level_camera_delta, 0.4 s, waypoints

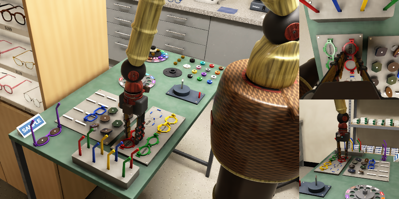R -36 732 851, 0 100 0, -87 1 49, 34. Base. Camera 754, 2 55 83, 100 -3 0

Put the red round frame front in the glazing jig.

R500501500500501500515 B500500500
